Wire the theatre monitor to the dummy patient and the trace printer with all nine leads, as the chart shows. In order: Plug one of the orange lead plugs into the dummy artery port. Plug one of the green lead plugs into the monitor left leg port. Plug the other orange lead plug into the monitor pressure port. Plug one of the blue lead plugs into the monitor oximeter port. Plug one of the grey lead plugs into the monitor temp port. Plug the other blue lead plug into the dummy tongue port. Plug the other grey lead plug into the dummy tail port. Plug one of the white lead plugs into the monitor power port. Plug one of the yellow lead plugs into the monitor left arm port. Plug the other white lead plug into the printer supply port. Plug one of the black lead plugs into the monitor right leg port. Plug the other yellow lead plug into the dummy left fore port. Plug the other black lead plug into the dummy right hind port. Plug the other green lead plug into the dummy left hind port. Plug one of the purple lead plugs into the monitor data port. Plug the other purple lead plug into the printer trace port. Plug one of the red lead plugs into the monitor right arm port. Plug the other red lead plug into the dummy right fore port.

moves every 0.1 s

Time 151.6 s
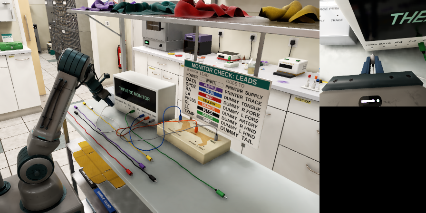C524 R432635556540582541572500430012e424552453

R505499504
R504499504
R504500504
R504500504
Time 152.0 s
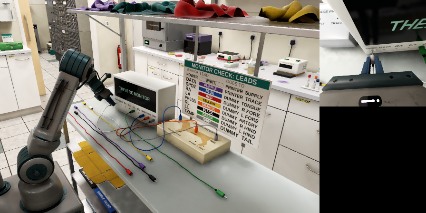C524 R434635558540581542572500430012e426553453

R504500504
R504500505
R505500504
R506500505
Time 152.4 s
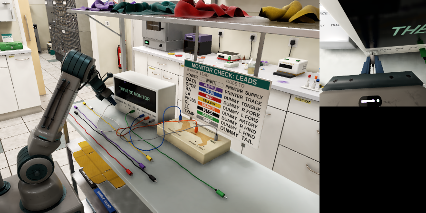C524 R435635559540582541572500430012e427554455

R506500506
R506500506
R507500507
R508500508
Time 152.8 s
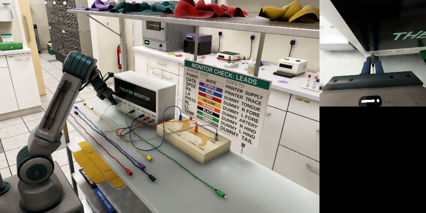C524 R437635561540582541572500430012e428555456

R508500508
R508500508
R501501500500500500500
R500500499501500500500
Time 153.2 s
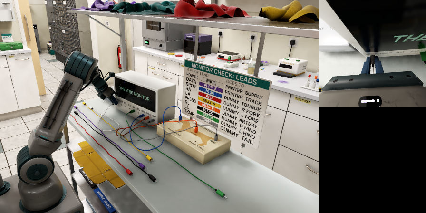C524 R438635562540582541572500431012e428555456

hold
hold
hold
hold
R501500499501500499500
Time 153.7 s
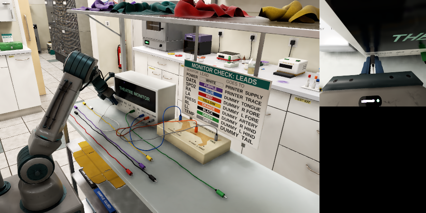C524 R438635562539582542572501431012e428555456

R502500500
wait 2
R501499499
R500499498
hold
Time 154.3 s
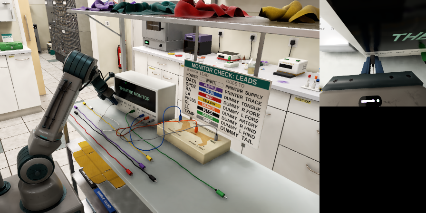C524 R438635562540581543572501431012e428555455

hold
R500499499500500500500
hold
hold
hold
R500500500
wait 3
R500500500500500500510
hold
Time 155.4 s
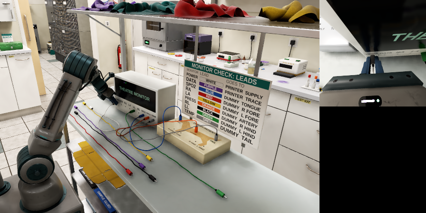C524 R438635562540581543572501431020e428555456

hold
hold
R499498499500499500500
R496491496499494500500
R493485494499489500500
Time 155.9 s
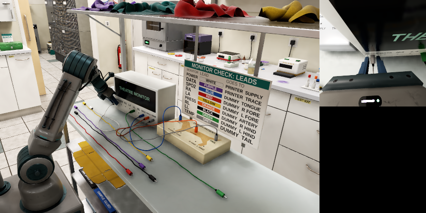C524 R437634561538582543574501433022e427554454

R491483496500484500500
R489487501500482500500
R486491505500481500500
R482494508500480500497e517507496
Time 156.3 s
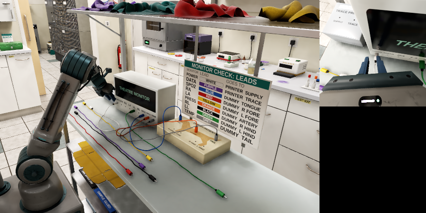C524 R433628561529581550586500450022e429553448

R477496511500480500500e519510502
R472498514499481500500e517513508
R463501518499481500500e513514516
R456504521500481500500e511515522
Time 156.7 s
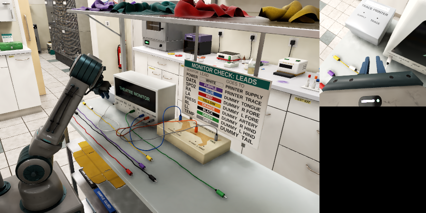C524 R421627567513582556598500478019e436557451

R453507523500480500500
R452508523500480500500
R455509520500481500500
R460508516500481501500
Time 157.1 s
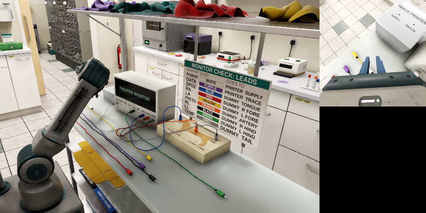C524 R402630576498582557600499505019e438564463

R466507513500481501500
R473506510500481500500e514525520
R478506507501481500500e515526517
R483505505501480500500
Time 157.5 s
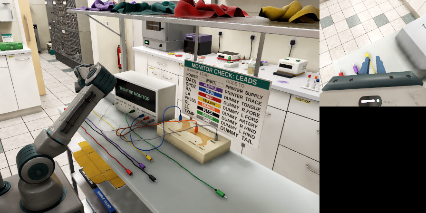C524 R390633580483582554595499531019e443574471

R487505504500480500500
R489506503500481500500
R492509502500483501500
R495510501500486500500
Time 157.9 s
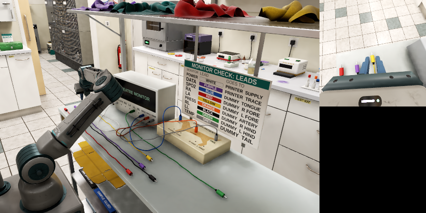C524 R386636581469582548584499555019e448584476

R498507501500492500500
R499503500
hold
hold
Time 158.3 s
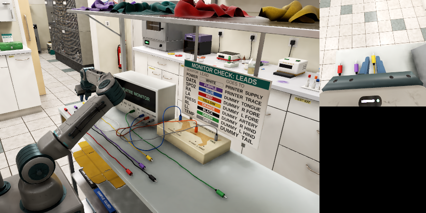C524 R385637581466582546579499561019e449587478

hold
R500501500
R500503501
R500505502
R500506502
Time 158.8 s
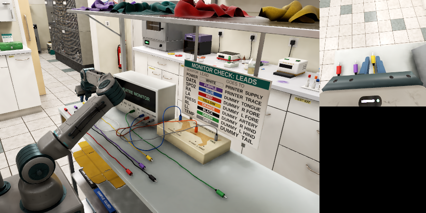C524 R385639582466582546580499561019e449587478

R500506501499500501500
R500506500
R500506500
R500506500
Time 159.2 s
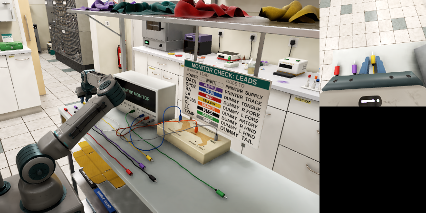C524 R385641582465582545580501561019e450589479

R500506500
R500506500
R500506500e502504501
R500506500e502504501
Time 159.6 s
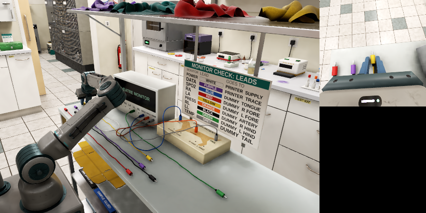C524 R385644582465582545579501561019e450590479

R501506500e502503501
R500505500e501502500
R500500500
hold
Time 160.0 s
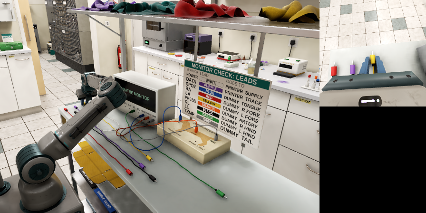C524 R385644582465582546580500561019e450590479

hold
hold
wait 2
R501500500500500500481
hold
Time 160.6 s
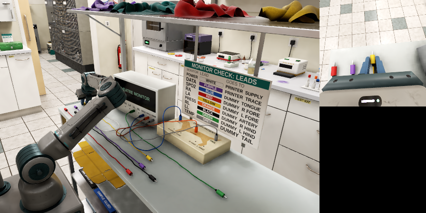C524 R385644582465582545579500561012e450590480

hold
R500500500
R500493499500501500500
R501482499500502500500
R504468497500505500500
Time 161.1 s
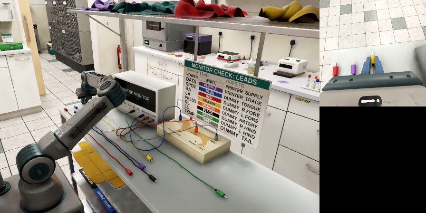C524 R385641582466582546580501560012e450588479

R509457494500510500500
R514451490500514499500e491467477
R519450488500516499500e491466473
R524454485500518500500e491467469
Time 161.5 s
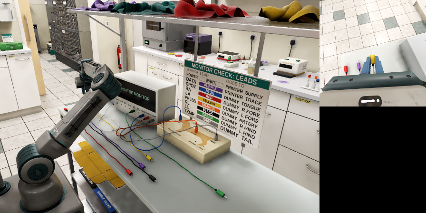C524 R391623579474582551589500545012e446576470

R528459482500519500500e491468466
R532467479500520500500e492471464
R536475478500520500500e492474463
R540482475500519500500e493478462
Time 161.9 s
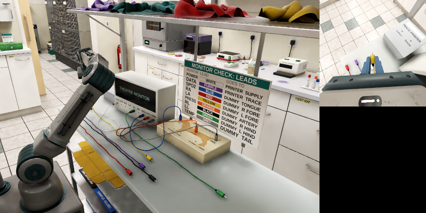C524 R403609571489582556598500519012e443564456

R543491472500519499500e494481461
R546500471500520499500e494483461
R546509469500519500500
R545516469499519500500
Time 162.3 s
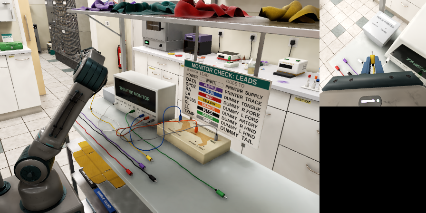C524 R421608559505582558600500492012e440557440

R544522468499519500500
R541526470500519500500e487488474
R538530470500519500500e485489480
R534531473500519499500e481488488
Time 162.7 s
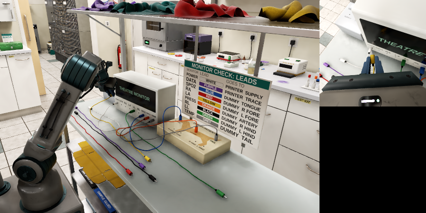C524 R438618547519582554594500466012e435552429

R529530475499520499500
R525528478500520500500
R521526481500520500500
R517522487500518500500
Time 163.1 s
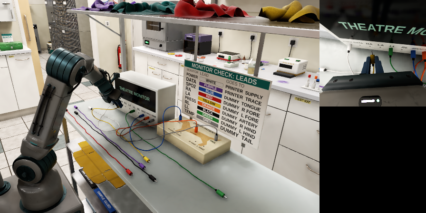C524 R448630538533582547582500442012e425547429

R514517493500515499500
R510512498500510500500
R505506500500505500500
hold
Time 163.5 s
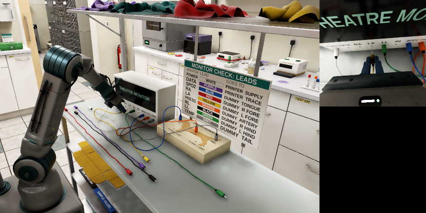C524 R453635536540582541572500430012e423547434

hold
hold
hold
hold
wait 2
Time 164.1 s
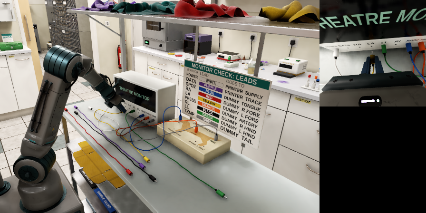C524 R453635536540582541572500430012e423547434

R502499502
R503499504
R504499505
R504499505
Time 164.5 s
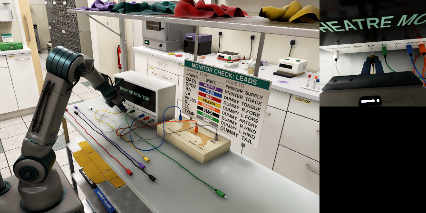C524 R454635538540582541572500430012e424547434

R504499505
R504499505
R504500504
R505500504
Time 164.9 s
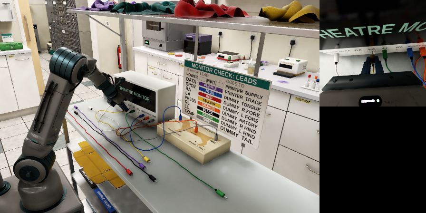C524 R455635539540582541572500430012e426548436

R505500505
R505500506
R505500506500500500500
R505500506e509505503
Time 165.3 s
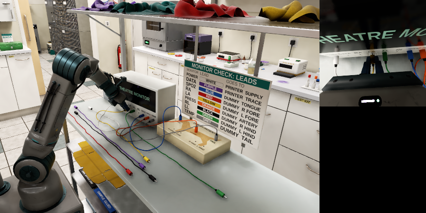C524 R457634540540582540571499430012e428549437

R506500507
R507501508
R500501500500500500500
hold
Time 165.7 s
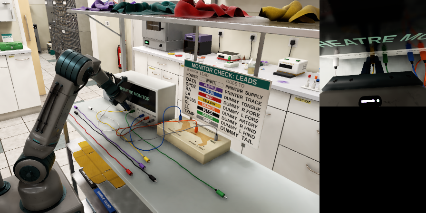C524 R458634541540582540571499430012e430551437

hold
R498500498500500500500
hold
hold
R499500499
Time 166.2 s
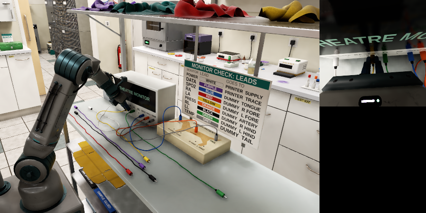C524 R457634541541582540571499430012e429550437

R499500500500500500500
hold
R499500500
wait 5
R499500499500500501510
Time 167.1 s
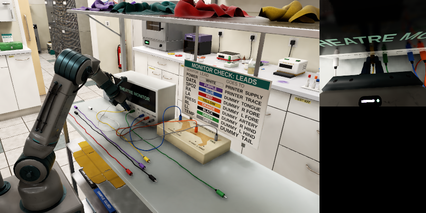C524 R457634541541582540571499430012e429550437

hold
hold
hold
R499496499500497499500
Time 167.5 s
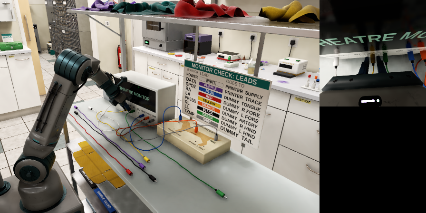C524 R457634541540582540571500430022e429550437

R496489497501491499500
R493484496501485499500
R492485498501482499500
R490488502502480499500
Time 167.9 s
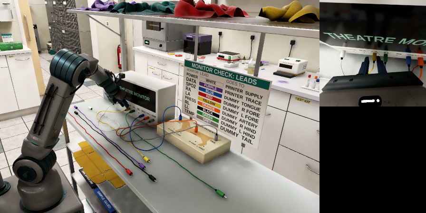C524 R454629540532581549584499446022e429549430

R487491505502480500500e523511482
R483492507502480500497e527514486
R478493510502480500500e527515492
R471495513502480499500e524514498
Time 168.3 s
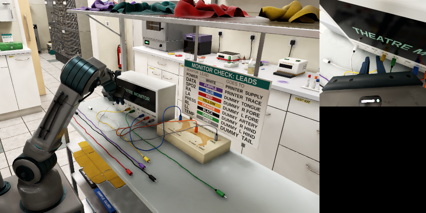C524 R448626543520579558595500468019e438554425

R465497516502480499500e522515505
R458500520502480500500e519514513
R452502523502480500500e516514520
R449505524503480501500e515514525
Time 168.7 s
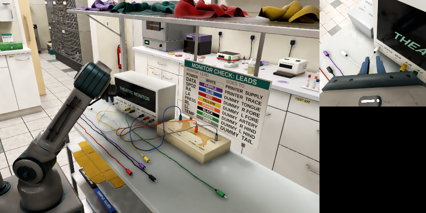C524 R429626552501577563600499499019e446559429

R450507523503480501500e516516528
R454508520502481501500e517519528
R459508517502481501500e519524528
R466509514502480501500
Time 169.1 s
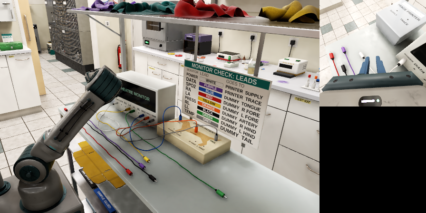C524 R411629560483575564597500526019e452567440

R472508511502480501500
R477508509502480501500
R480508508502480501500
R485509506502480502500
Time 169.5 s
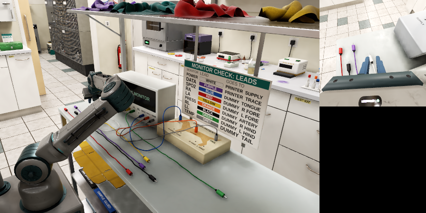C524 R402632563465573558586500551019e461580450

R488509504502480502500
R491510503502481502500
R493513503502484501500e514539516
R495512502501489501500
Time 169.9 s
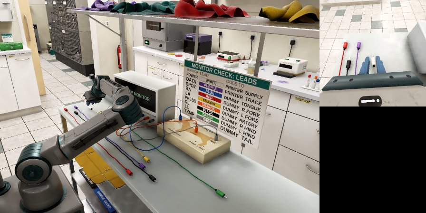C524 R399637565450571550571500571019e469597457

hold
R499501500500498500500
hold
R500500500
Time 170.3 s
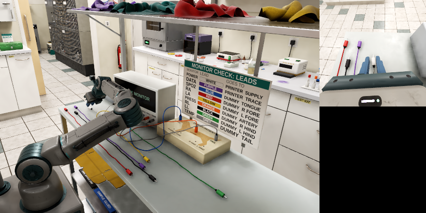C524 R399638565449571548568500573019e470600459

hold
R501502500500501500500
R501505501500502500500
R501506501500502500500
R501505501
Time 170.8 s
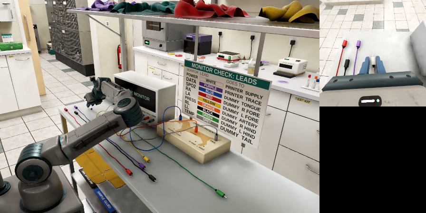C524 R399640565449571549570500572019e470600458

R501506500500501500500
R500506500
R500506500
R500506500
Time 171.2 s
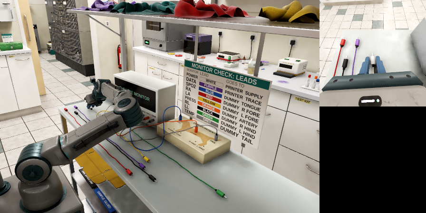C524 R399642565450571549570500571019e470600458

R500507500
R500506500
R500506500
R500505500
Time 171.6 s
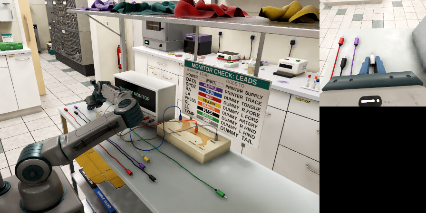C524 R399644565450571550570500571019e470601458

R500500500
hold
hold
hold
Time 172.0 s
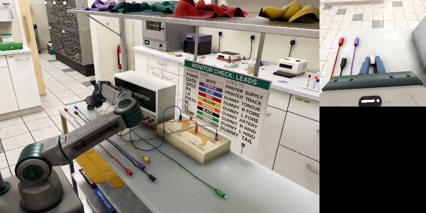C524 R399644565450571550570500571019e470601458

hold
hold
R500500499500500500481
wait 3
R499498500499499499500
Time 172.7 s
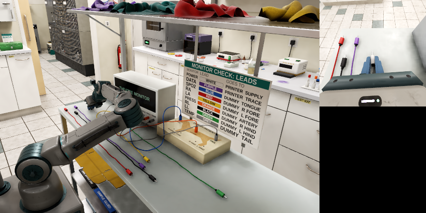C524 R399644565450571550570500571012e470601458

R498491499496495496500
R497485498493491492500
R497484498491488489500
R497488499491487487500
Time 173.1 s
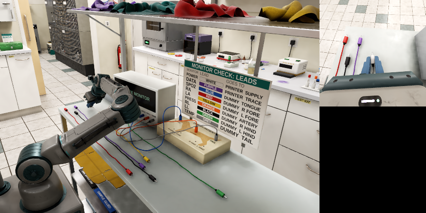C524 R398639564452579538563500578012e466597463

R498490500491486487500
R500491501491486486500
R501491503492487486500
R501491504493487485500
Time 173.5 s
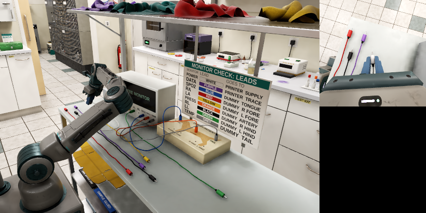C524 R398636565463591519546500589012e456592474

R502491505493487485500e472491526
R504490507494487485500
R505491508495487485500
R506491509496486484500
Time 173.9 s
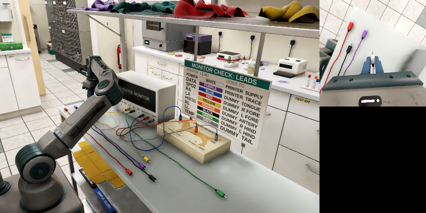C524 R399632567480598506529500596012e445588484

R506490510496486483500
R508490512497487484500
R509490513498487484500
R511490514499487484500
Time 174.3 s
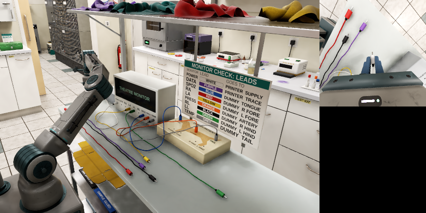C524 R402629571499600500513501599012e433586491

R511490516500487483500
R511490516501488484500
R509492512501491488500e480494505
R507495509501494492500e486494502
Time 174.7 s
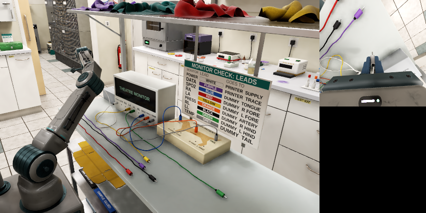C524 R406625578522598501494500600012e423584495

R505496507501495494500
R505496507501495495500
R505496507500495495500
R507495509501495494500
